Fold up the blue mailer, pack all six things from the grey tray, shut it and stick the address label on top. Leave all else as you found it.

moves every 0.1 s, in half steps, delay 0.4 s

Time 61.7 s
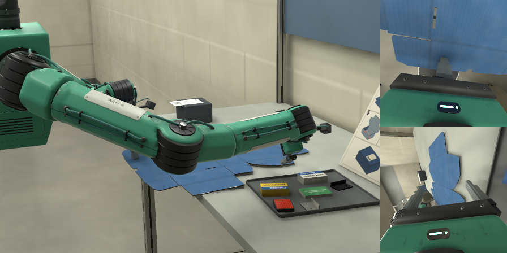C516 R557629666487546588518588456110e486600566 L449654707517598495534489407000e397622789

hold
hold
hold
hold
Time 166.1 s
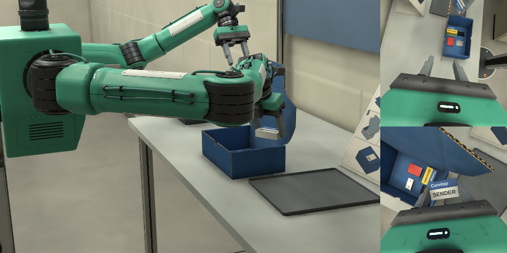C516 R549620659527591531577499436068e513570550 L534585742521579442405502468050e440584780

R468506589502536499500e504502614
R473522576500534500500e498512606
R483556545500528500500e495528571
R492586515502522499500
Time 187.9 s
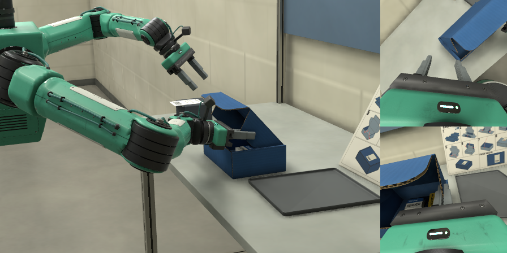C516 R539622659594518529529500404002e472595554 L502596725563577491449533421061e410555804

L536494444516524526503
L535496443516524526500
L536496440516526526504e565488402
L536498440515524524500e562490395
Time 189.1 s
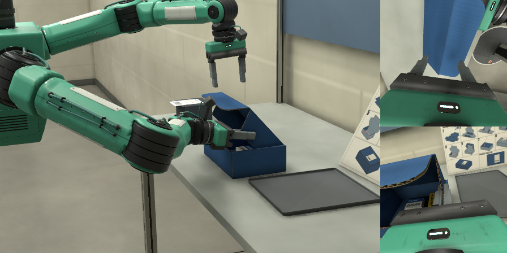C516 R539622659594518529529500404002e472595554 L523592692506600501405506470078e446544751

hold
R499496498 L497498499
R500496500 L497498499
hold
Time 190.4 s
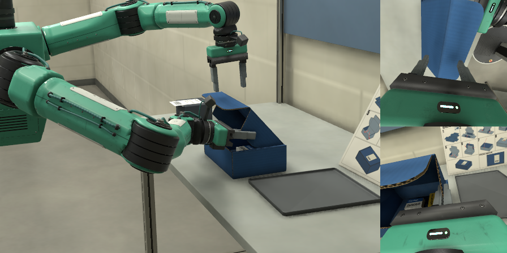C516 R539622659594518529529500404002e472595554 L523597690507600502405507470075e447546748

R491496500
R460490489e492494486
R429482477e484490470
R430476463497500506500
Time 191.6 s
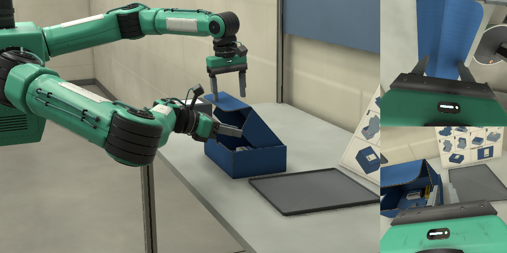C516 R528615644590535528529500404024e464585539 L522602689506600502405507470075e447549748

R545492508492498536509
R547494511492498536500 L496502500
R550492512493498538508 L494506501
R550494514493498538500 L493508499
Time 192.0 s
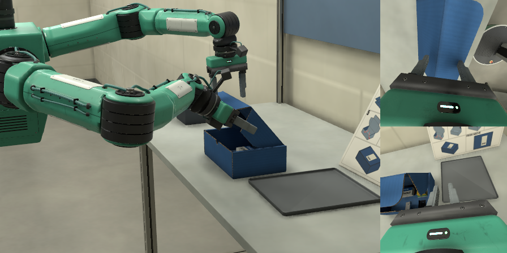C516 R536611637577559525530501405024e463574537 L522602689506600502405507470075e447549748

R549494515492498536503 L493506499
R542498519492498536500 L493506499
R537498523494498535500 L494506501
R532500539498498535500 L494508501
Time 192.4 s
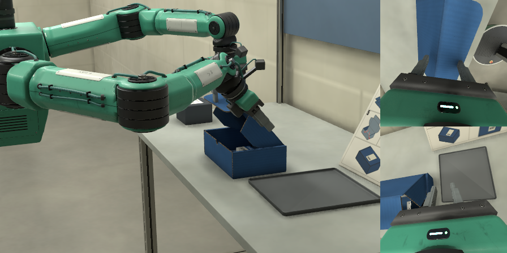C516 R547610639558578523531504405035e471569545 L522603689506600502405507470075e447549748

R527504556505498534500e540498596 L492508502e504508498
R516512576513496532500e536506601 L491506500e502506499
R505518590516494530503 L493506499e501504497
R500522598518494529500 L493508499
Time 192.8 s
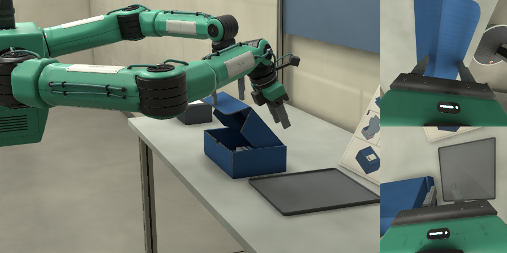C516 R557610643534592520532508405038e480567560 L522605689506600502405507470075e447550749

R499520600519496531500 L493506499
R496522599519496531500 L493506499
R494528594518496529500 L494508501500500500497
R489544581514496522500 L493508499
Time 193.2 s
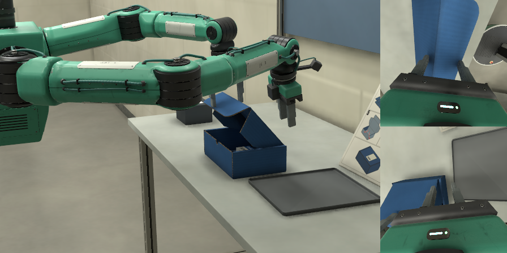C516 R561612658510596527531523408041e487568580 L521606688507600502405507470075e447550750

R481560567507498512500 L493508499
R478572548503500505500 L493508499
R473576535 L493508499
R470562521e496532500 L493508499
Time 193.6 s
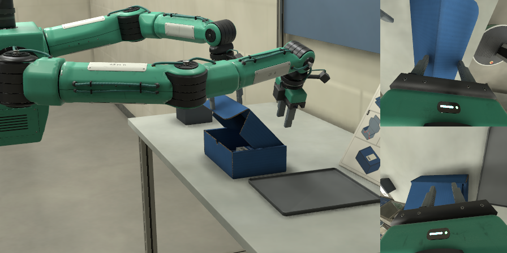C516 R562617678487591540527542413041e490573606 L520608688507600502405507470072e447551750

R470536512 L493508499
R481510503
R488504502
hold
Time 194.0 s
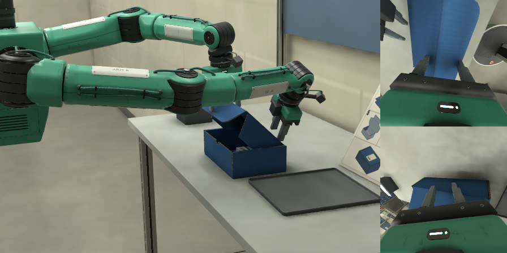C516 R558632690481588544525547415041e489581617 L519610688507600502405507470072e447552750

hold
R496496500 L499514503502500492500
L499528503503500485492
L500530504507500476500
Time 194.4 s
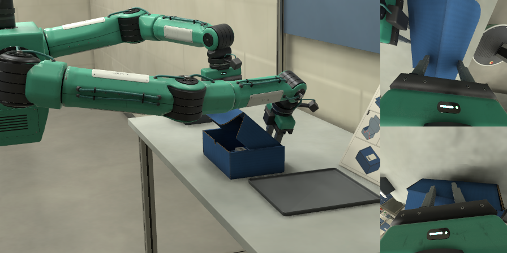C516 R554637692481588543525547415041e489584613 L518611688506600502405507470072e447552751

L502522504511500469488
L504514503511500465500e493484513
L502512504511500465490
L502516504512500464492
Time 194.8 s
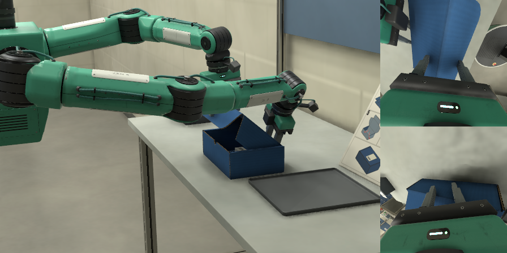C516 R554637692481588544525547415041e489584613 L519614688511599503405512471070e447553752

L499522503512500464497
L494530501509500466500
L488536499507500471500
L485530497503500489500
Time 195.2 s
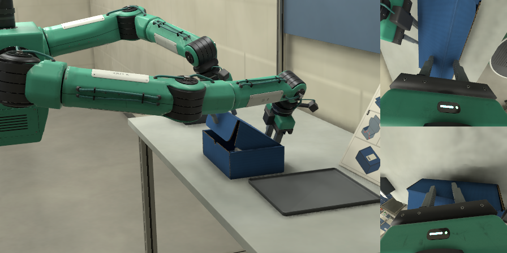C516 R554637692481588544525547415041e489584614 L519617688535593511411536472049e445550755

L484520495498500510510
L479520495493500522500e504514498
L475526495493500522516e503518501
L477534494494500519500e505526497
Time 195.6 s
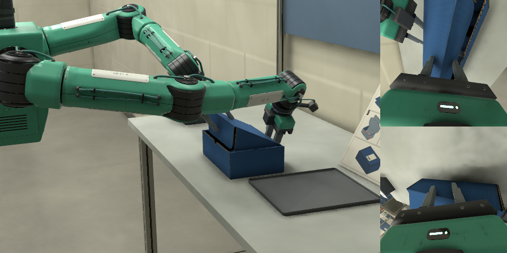C516 R554637692481588544525547415041e489584614 L518623688556581517422558476048e445550756

L484536495495500516500e506528494
L490536498
L495534498
L496522500
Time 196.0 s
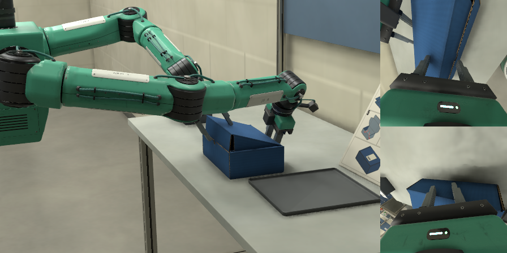C516 R554637692481588543525547415041e489584614 L515628687547587515417549474074e446552756

R497492499 L496508500499500503500
R505460497 L494474506
R511426494497500499492 L491438514
R502414483491500496500 L484414529500500500500e479450534
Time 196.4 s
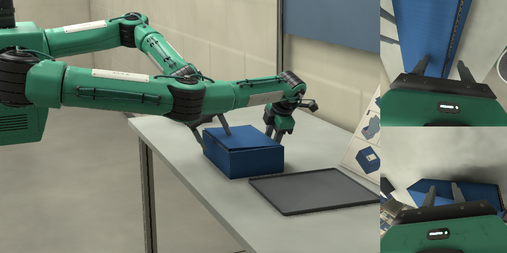C516 R554637692481588543525547415041e489584614 L513635686542590513414543473075e446556756

R488430465482500492489 L475422547503500496500
R480448445476500488500 L469446569502498492500
R474460435470500487489e505458445 L466470589503498489500
R472470431467500486500 L462484599504500486503
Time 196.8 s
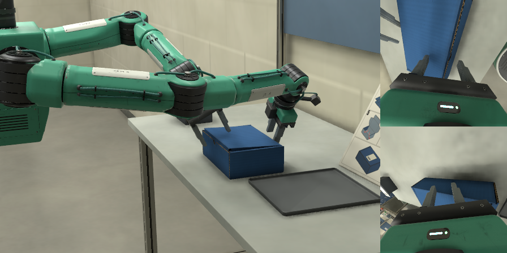C516 R556629691481588543525547415033e489580614 L512629687541590513414543473074e445553758

R471468434466500487489 L460482599504500486500e444484582
R470468432466498487500 L459482597504498486500e439484580
R472468435468498487500 L459482597505498488500e435492578
R482480458480500492500 L459484597505498488500e430498576
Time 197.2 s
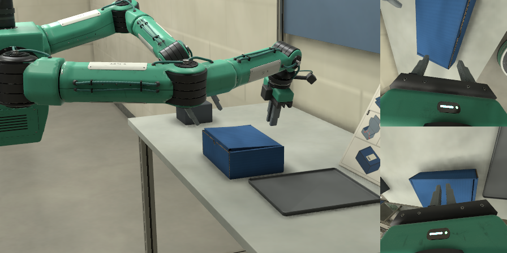C516 R553618680489595528528530409011e490571603 L506618701546588515416548473074e437545771

L462484598505498488500e424500575
R497500499497500499500 L462484599504500486500e418504571
L461486600504500486494e411512570
R496498502 L459492597504498486500e410516564
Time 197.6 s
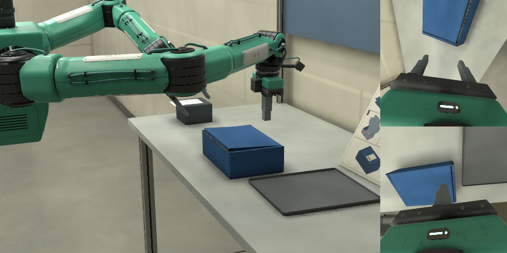C516 R547612666499600504530504405000e489562592 L498614721554582517422557475077e424542789

L460498594505498488490e410520557
L461504593505500488500e407528552
L461510596505500488493e401534548
L459514597503498489500e397538544
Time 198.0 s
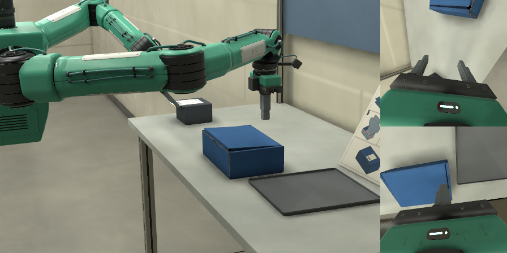C516 R547611664500600500530500404000e489561591 L490611743562576520428565476074e405542805

L461512596504498486492e396540535
L461512596504498486500e396540526
L461512593505500488493e397540519
L461512593505500488500e394542514
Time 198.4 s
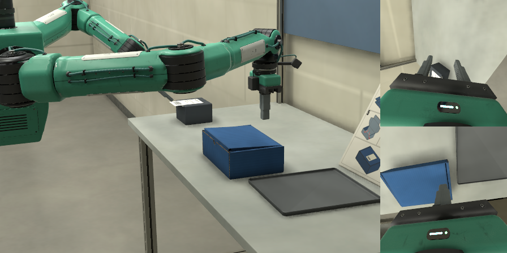C516 R546611664500600500530500404000e489561591 L482612763569569523434572478057e384548817

L461512593504498486493e397540507
L461512593504498486500e401536501
L463510588503500489500e412534497
L477506555503500494500
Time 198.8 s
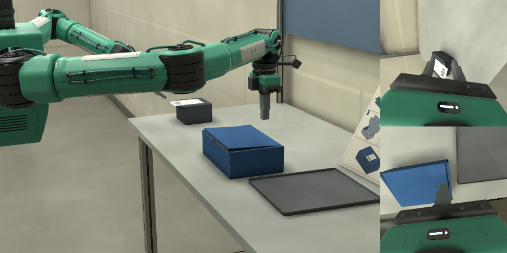C516 R546611665500600500530500404000e489562591 L473615784574562526442579480042e360556823

L490500519
hold
hold
hold
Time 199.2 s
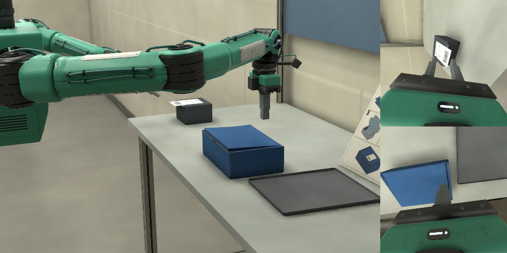C516 R546611665500600500530500404000e489562591 L465618804579554528449584482035e338565823

hold
R496496497 L498496496
L500496496
hold
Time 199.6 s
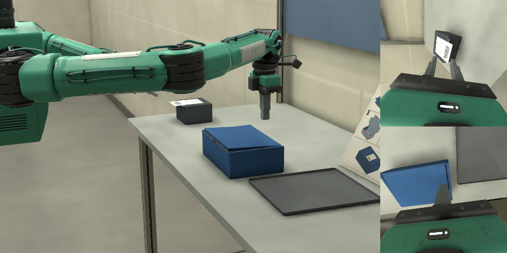C516 R547611665500600500530500404000e489561591 L464618807580553528450585483035e336566823

hold
hold
L504514507504500486500
L509530513508500473500
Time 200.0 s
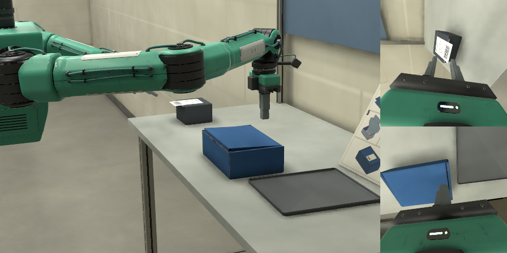C516 R546611665500600500530500404000e489561591 L464618806580553528450585483035e336566823

L511542512509502470500
L512540510509502470500
L513538511511502469500
L513534511511502469500
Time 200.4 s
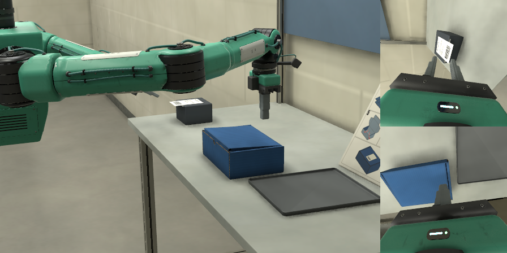C516 R546611665500600500530500404000e489561591 L465620808583547530455588484035e336566823

L521524509508502477500
L530514509505500484500
L536506508505500488500
L536502508504500491500
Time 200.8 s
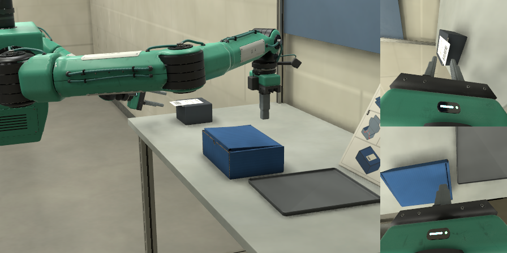C516 R546611665500600500530500404000e489561591 L468629811591526531476597492035e341570823

L521498505502500495500
L505496502501500497465
hold
L496494497
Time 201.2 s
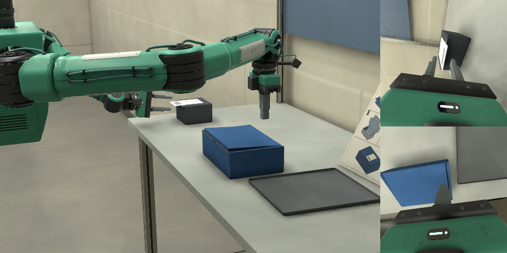C516 R546611665500600500530500404000e489561591 L475633813594514532487599496035e350573824

hold
L498494496
L487484493
L474472489
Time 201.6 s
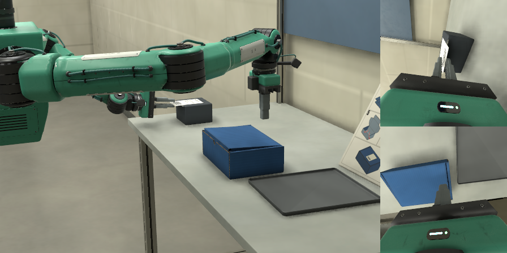C516 R546611665500600500530500404000e489561591 L477633814594512532489599496001e352574824

L455454483
L443440478
L440434469
L447436456
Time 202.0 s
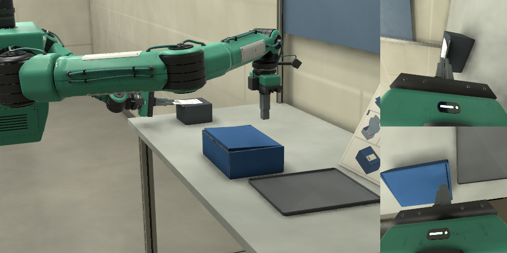C516 R546611665500600500530500404000e489561591 L475631814594512532489599496000e351574824

L479450432499502503500
L515470410e555496509
L539484400499502503500e601496512
L546490400e619500507
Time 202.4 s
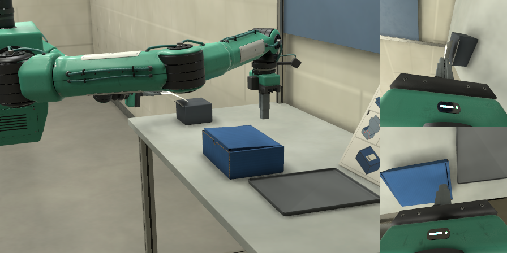C516 R546611665500600500530500404000e489561591 L464619808594512532489599496000e337571823

L546494399499502503500e627500500
L545492397499502503500
L546492400
L546494400500500504500
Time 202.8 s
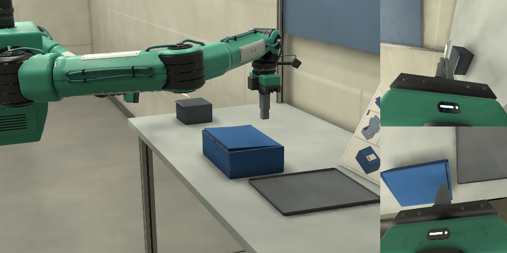C516 R546611665500600500530500404000e489561591 L467613790594514530486599495000e343570823

L548492399500502504500e632500463
L546492400e629498453
L546494399499502503500
L546496399
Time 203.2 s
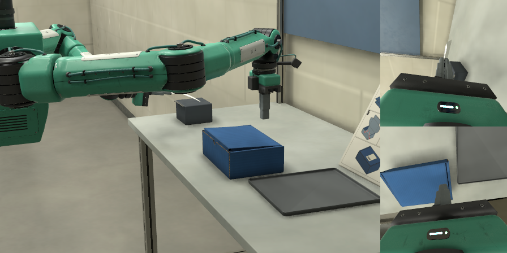C516 R546611665500600500530500404000e489562591 L478612769594516530485599495000e369570822

L546498400499502503500e607514434
L545502401e602512427
L545504401e596514421
L545504401499500503500e586518420
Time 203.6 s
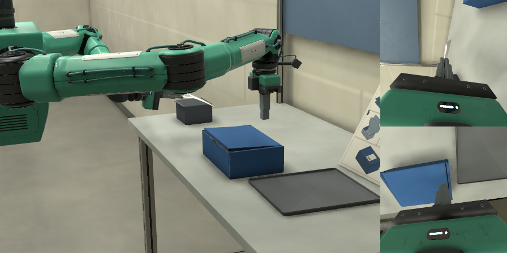C516 R546611664500600500530500404000e489561591 L488611748594519528482598495000e396571813

L545506401499502503500e576520418
L545504401e572514414
L544504404e565512413
L545504401499502503500e558514410
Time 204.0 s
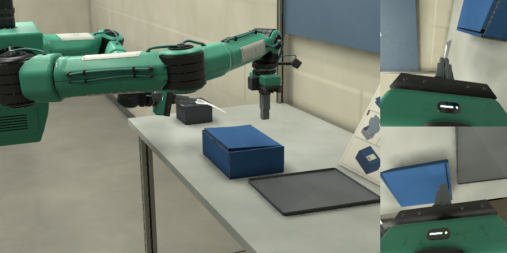C516 R546611664500600500530500404000e489561591 L499612727594520528480598494000e418574799

L545506401e551516409
L545506401e546518407
L546504403498502501500e540514406
L542504409
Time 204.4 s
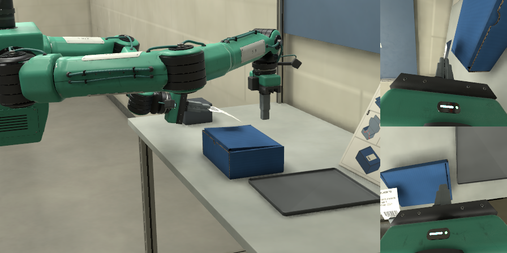C516 R546611664500600500530500404000e489561591 L509614706594522527479598494000e434577780

L524502444
L506500481
hold
hold
